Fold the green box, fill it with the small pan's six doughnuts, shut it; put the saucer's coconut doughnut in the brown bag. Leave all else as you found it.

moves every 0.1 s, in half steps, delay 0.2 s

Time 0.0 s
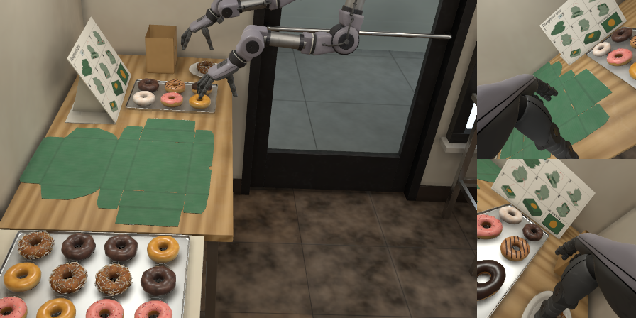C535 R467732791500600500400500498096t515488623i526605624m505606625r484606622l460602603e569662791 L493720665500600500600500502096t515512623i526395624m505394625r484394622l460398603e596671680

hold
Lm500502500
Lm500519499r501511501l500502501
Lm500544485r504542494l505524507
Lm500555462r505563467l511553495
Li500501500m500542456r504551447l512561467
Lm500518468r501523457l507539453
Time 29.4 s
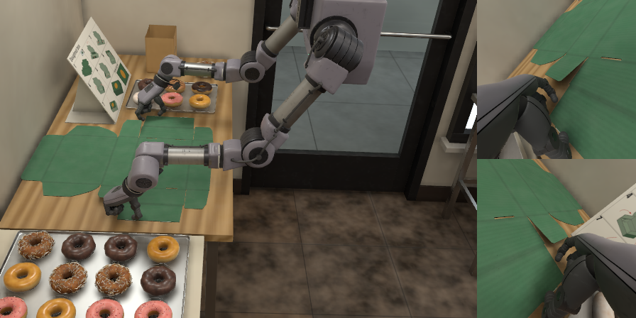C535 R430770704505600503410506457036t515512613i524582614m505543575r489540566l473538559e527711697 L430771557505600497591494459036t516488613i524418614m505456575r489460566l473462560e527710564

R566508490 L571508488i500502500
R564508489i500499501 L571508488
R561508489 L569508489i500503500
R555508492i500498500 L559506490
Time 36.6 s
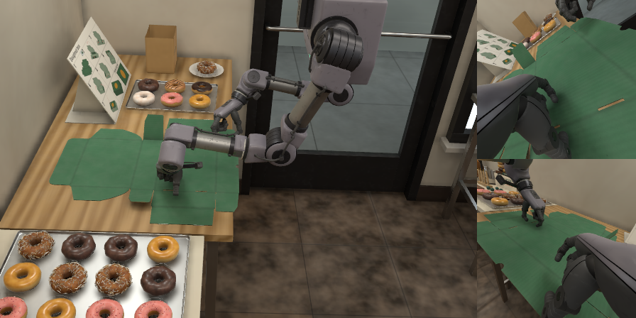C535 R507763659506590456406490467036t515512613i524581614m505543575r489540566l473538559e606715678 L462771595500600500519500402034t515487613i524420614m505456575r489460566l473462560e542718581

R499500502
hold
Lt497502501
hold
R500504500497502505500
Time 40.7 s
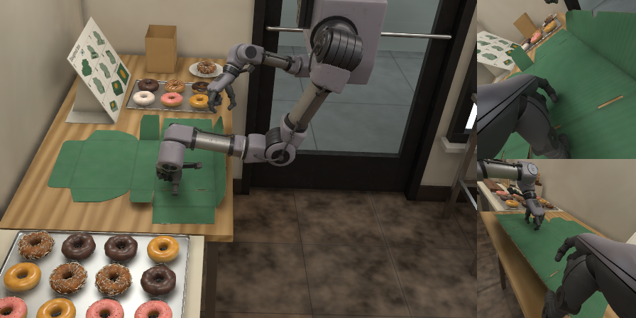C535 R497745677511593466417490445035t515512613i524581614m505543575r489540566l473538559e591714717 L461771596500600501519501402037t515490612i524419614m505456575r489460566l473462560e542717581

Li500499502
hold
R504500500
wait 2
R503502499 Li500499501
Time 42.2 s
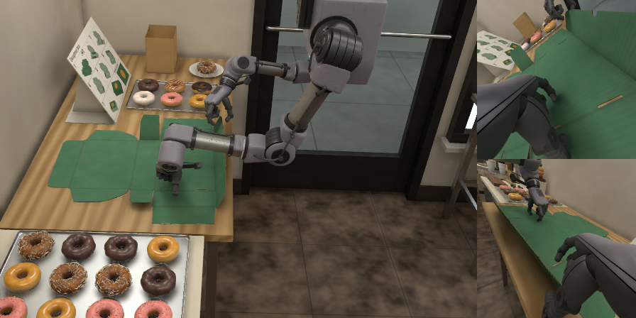C535 R494761679513593466419490442035t515512613i524581614m505543575r489540566l473538559e585717712 L461771596500600501519501402038t515490612i524419614m505456575r489460566l473462560e542717581

R430482487492488502500
R437484469490486501500
R444486455490486501500
R457490442490486501500
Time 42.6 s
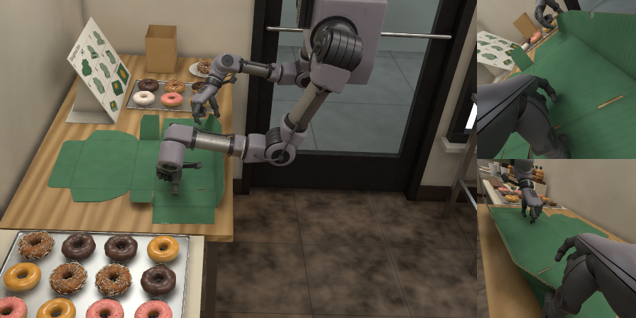C535 R479757677515592463424487437035t515512613i524581614m505543575r489540566l473538559e568720709 L461771596500600501519501402038t515491612i524419614m505456575r489460566l473462560e542717581

R469492433490486501500 Li500500501
R487496428488486500500
R503498424488486500500
R521500430491488499500
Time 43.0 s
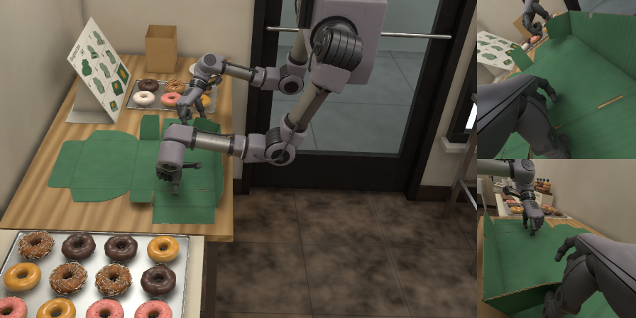C535 R470755664519589458431481430035t515512613i524581614m505543575r489540566l473538559e556721696 L461771596500600501519501402038t515491612i524419614m505456575r489460566l473462560e542717581

R533504438491488499500
R533504452494492498500t500500501
R525498471496496500500
R502466497
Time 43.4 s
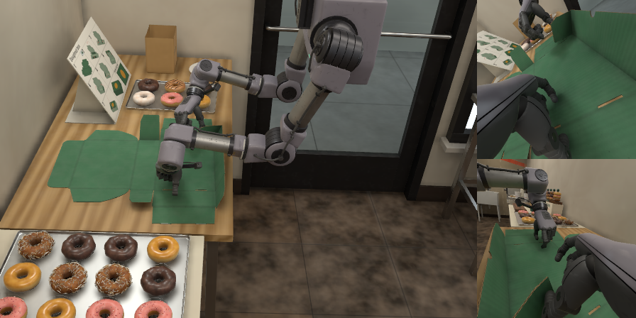C535 R475755649523585454438476425035t515512613i524581614m505543575r489540566l473538559e558722684 L461771596500600501519501402038t515490612i524419614m505456575r489460566l473462560e542717581

R480432513500498500500
R465430521507492504500t500500499 L505506492500498500500t502501500
R465448525512484510500 L503494488503498499500
R464474527523472519500 L498476480506498502500
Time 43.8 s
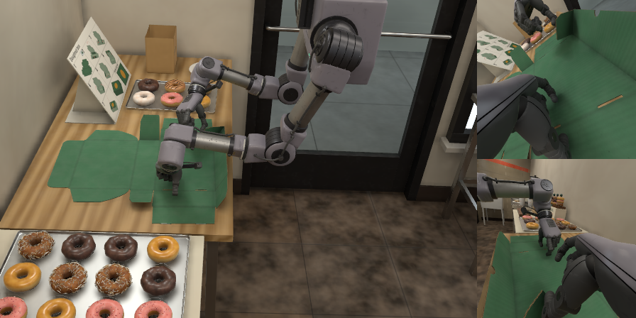C535 R473745649523586454440476424035t515512614i524581614m505543575r489540566l473538559e553721686 L461771596500600501519501402038t515490612i524419614m505456575r489460566l473462560e542718581

R462500526531464527500 L489456476510498504500t499498501i500501500
R460508526535460531500 L488450471511496502500t499497500i500500499
R464512527536460530500 L487450473511496502500t499497500
R467518526532462528500 L482456472512496503500
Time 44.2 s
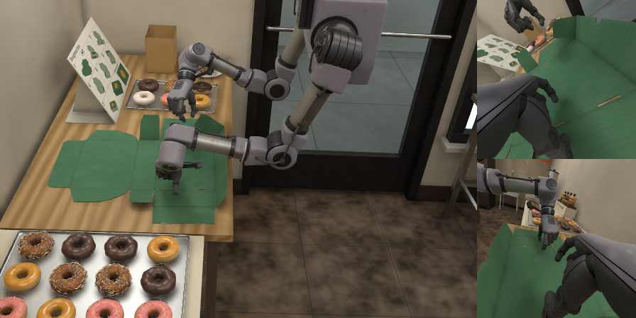C535 R465742656516595475461483409035t515512613i524581614m505543575r489540566l473538559e540718683 L460764592498600506521506402037t516490613i524419615m505456575r489460566l473462560e542718574

R473528521525470523500 L470468465515498502500
R484552514517482513500 L447486450517500504500
R496574502507494504500 L426504441517500504500
R500584500 L417512437517498504500
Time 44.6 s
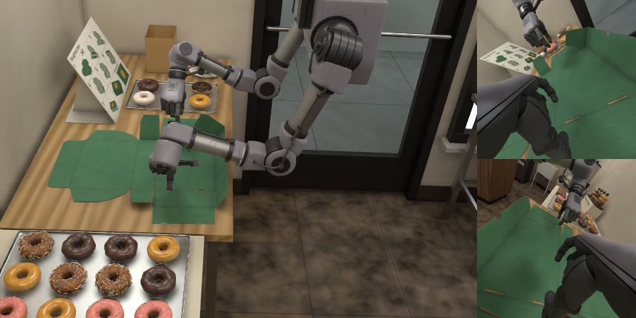C535 R458747662501600498487498401035t515512613i524581614m505543575r489540566l473538559e535715678 L455756585496599516522516404035t516488613i524419614m505456575r489460566l473462560e536715563

R500580500 L420512440517498504500
R502552501 L450506459511500505500
R500518500 L482500484
L502504501
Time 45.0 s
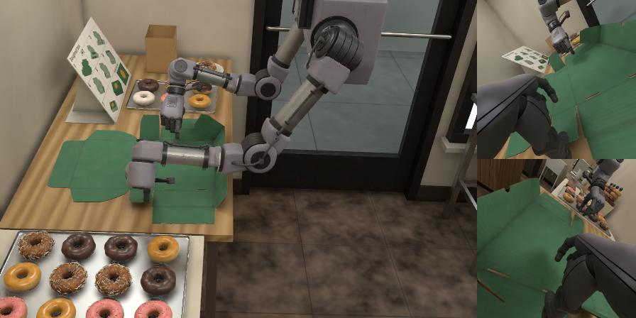C535 R458764662501600500489500401035t515512613i524581614m505543575r489540566l473538559e536716678 L438758573494596528522529407035t516488613i524419614m505456575r489460566l473462560e519702553

hold
R500500500
hold
R500500500
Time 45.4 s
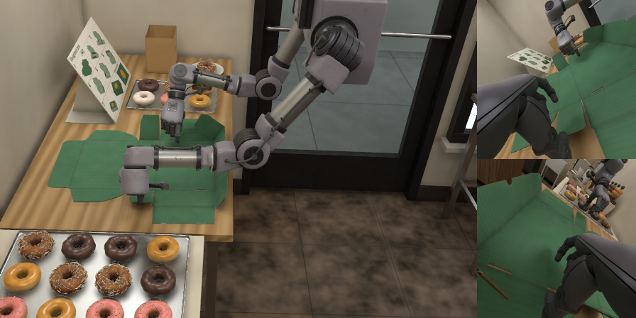C535 R458765662500600500489500401035t515512613i524581614m505543575r489540566l473538559e536716678 L437758572493596529522529407035t516488613i524419614m505456575r489460566l473462560e518702553

R498500499
hold
hold
R500500500
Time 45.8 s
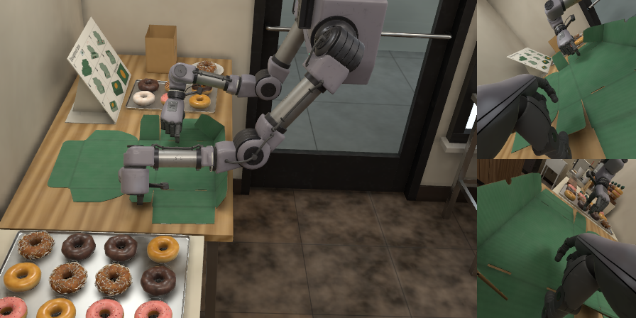C535 R457765662500600500488500401035t515512613i524581614m505543575r489540566l473538559e536716678 L437758572493596528522529407035t516488613i524419614m505456575r489460566l473462560e519702553

hold
R500508500 L500512500
R499524502 L499538502
R501534503 L499552502
R499532502 L500544500
R500524500 L498526506
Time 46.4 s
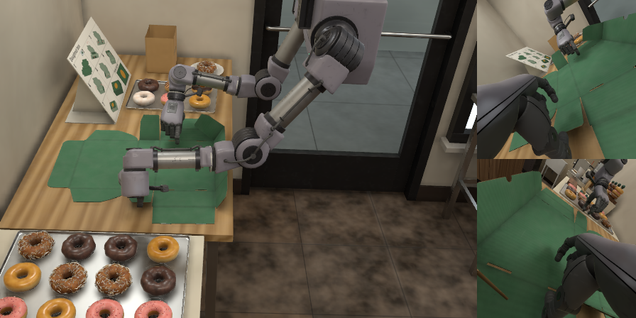C535 R457768662500600500488500401035t515512613i524581614m505543575r489540566l473538559e536716678 L437763572493596529522529407035t516488613i524419614m505456575r489460566l473462560e515700555

L497512524
Rt499500501 L498498537498500499500
L499486535494500498500
L498472532488500497500
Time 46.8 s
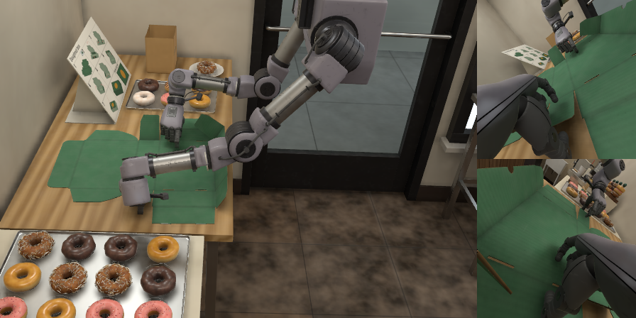C535 R457771662500600500489500401035t516512612i524581613m505543575r489540566l473538559e535716679 L436768576493596529522529407035t516488613i524419614m505456575r489460566l473462560e514700558

Rt499500502 L498460532482500495500
Ri500500502 L498452537479500496500
L497452546482500495500
L495460549487494494500
